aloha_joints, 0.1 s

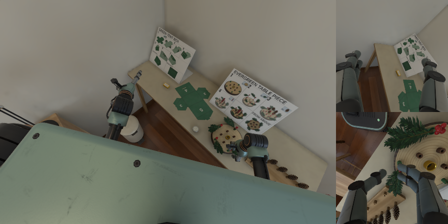R joints -14 18 100 15 -87 -7, 331 -337 91, -2 -4 -100, 98 17 -3, 23, tips 0 -20 145, 12 20 147, -12 19 146. L joints -17 5 126 -26 -47 153, 514 330 350, 86 34 -38, 49 -73 47, 126, tips 0 75 145, 12 -74 147, -12 -74 147. Torso joints 932. Base. Camera 112 14 873, 45 11 -89, 24 -97 0
[-0.304, 0.090, 2.200, -0.459, -0.824, 2.670, 1.00, 0.000, 0.075, 0.145, 0.012, -0.074, 0.147, -0.012, -0.074, 0.147, -0.250, 0.313, 1.754, 0.268, -1.521, -0.118, 0.18, 0.000, -0.020, 0.145, 0.012, 0.020, 0.147, -0.012, 0.019, 0.146, 0.932, 0.000, 0.000, 0.000]

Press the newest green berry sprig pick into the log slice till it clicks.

[-0.303, 0.085, 2.200, -0.460, -0.824, 2.666, 1.00, 0.000, 0.075, 0.145, 0.012, -0.074, 0.147, -0.012, -0.074, 0.147, -0.242, 0.305, 1.719, 0.261, -1.496, -0.129, 0.18, 0.000, -0.021, 0.145, 0.012, 0.020, 0.147, -0.012, 0.020, 0.146, 0.931, 0.000, 0.000, 0.000]
